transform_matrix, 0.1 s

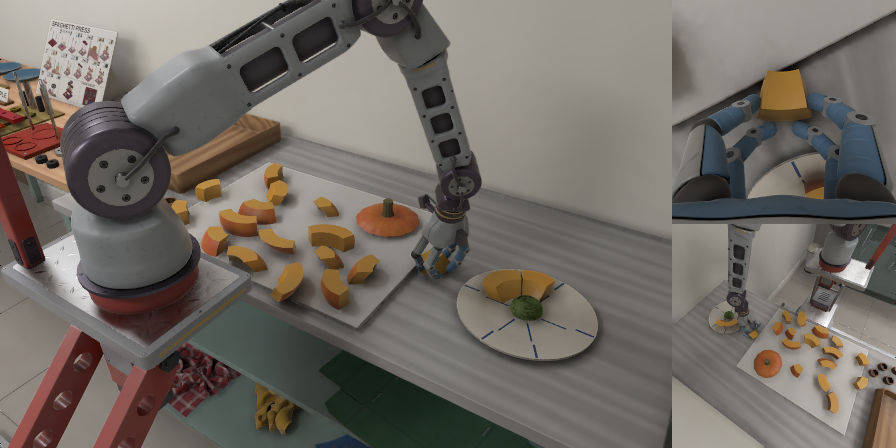R 725 -247 26, 14 14 -98, 91 -42 7, 48, tips 18 -32 147, 18 33 147, -18 17 144, -18 -17 144. Base. Camera -193 -627 751, 69 49 -54, 57 -82 -2
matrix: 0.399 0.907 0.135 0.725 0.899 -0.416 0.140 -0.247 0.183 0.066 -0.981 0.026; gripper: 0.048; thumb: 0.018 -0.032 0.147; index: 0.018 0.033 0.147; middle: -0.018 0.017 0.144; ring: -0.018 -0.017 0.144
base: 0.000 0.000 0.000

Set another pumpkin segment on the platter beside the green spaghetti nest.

matrix: 0.399 0.907 0.135 0.725 0.899 -0.416 0.140 -0.247 0.183 0.066 -0.981 0.037; gripper: 0.034; thumb: 0.018 -0.026 0.146; index: 0.018 0.025 0.146; middle: -0.018 0.025 0.146; ring: -0.018 -0.025 0.146
